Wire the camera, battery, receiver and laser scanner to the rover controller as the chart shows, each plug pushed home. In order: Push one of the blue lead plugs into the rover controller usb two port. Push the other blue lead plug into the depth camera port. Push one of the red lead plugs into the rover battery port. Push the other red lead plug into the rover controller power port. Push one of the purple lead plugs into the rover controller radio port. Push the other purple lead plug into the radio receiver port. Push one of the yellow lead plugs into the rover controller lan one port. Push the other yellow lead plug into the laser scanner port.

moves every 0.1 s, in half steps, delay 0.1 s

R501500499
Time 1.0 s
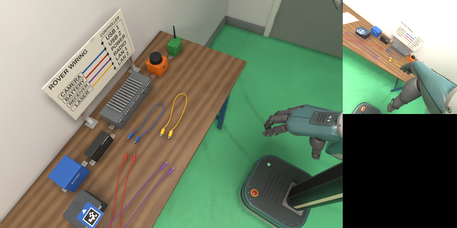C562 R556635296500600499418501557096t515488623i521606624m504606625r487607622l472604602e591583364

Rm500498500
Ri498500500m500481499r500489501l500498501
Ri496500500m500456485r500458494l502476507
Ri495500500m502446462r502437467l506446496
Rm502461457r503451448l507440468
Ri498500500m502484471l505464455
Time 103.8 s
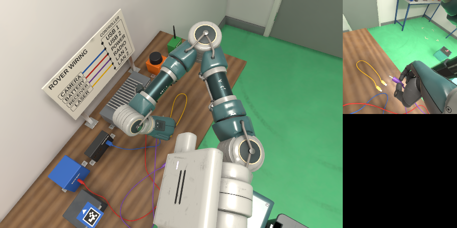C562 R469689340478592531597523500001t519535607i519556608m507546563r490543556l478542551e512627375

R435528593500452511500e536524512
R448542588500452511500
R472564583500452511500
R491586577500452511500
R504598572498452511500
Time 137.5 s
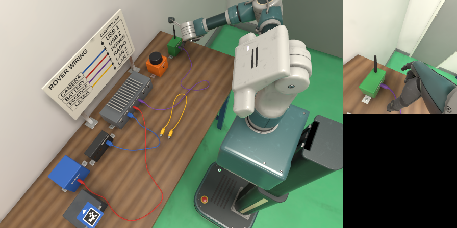C562 R499722476474595517553500585071t515488623i515606623m507544574r490540566l479539560e574645431

hold
R500498494500498500500t500503501i500497501
R496496477501490501500t500512502i500488502
R493494458501482501500t500517502i500483502
R491490434500472503500t500514500i500486500
R484488414502462504500t500510500i500489500
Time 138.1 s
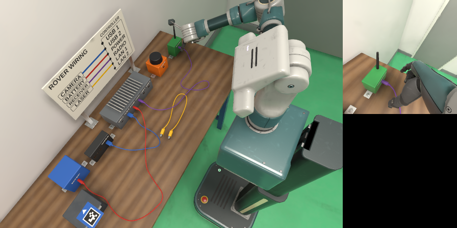C562 R498721472473595515547500588055t515499625i515594626m507544574r490540566l479539560e576645431

R481486397502454504500t500510500i500489500
R476486388502450504500t500513500i500488500e538500492
R476486385502448504500t500511500i500488500e532502492
R476486382500446506500t500509500i500493500e529512492
R478490383500446506500t500508500i500495500
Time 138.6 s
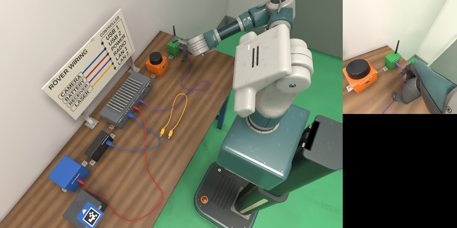C562 R493718445465594503508500600027t515517625i515574626m507544574r490540566l479539560e585646429

R475492386500446506500t500502499i500495499
R471500388499448504500t501514496i502482495m500500498r500500498l500500498
R467512389499448504500t500500499i500499500m500500501r500500501l500499500
R462524391497448506500t500509499i500494499m500500499r500500499l500500499
R461532392496446504500t499496502i498508502m500500501r500500501l500500501
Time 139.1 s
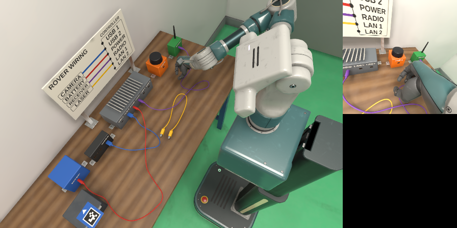C562 R485718414465592485460500591007t516529622i517560623m507543573r490540565l479539559e585648429

R461534392497446503500t500502500i500498500r500500499l501500500
R460536394497448503500t500495501i500506501r500500501l501500501e441522510
R460536394496448504500i500504501e437532506
R460536397496450504500
R463530408497456503500e435530502
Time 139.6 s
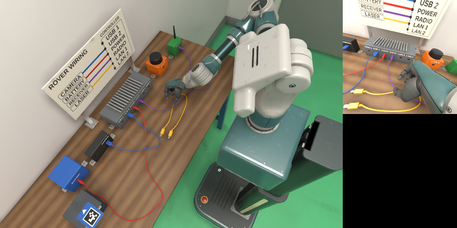C562 R475727385474591466421500561014t515526624i516567625m507543574r490540566l479539560e569653431

R468526423497462503500e446528499
R477518443497472503500e465526497
R486512462499482501500e480526495
R494506480
R498502493500498500500
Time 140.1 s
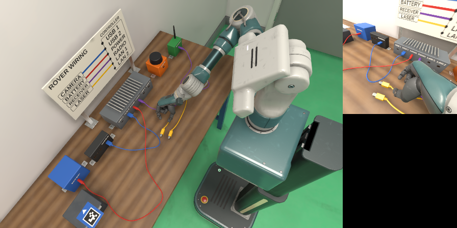C562 R468733366485589458406500534015t515525624i515568626m507543574r490540566l479539560e556660431

hold
hold
hold
R494512483500498500500
R489526468
R486534462
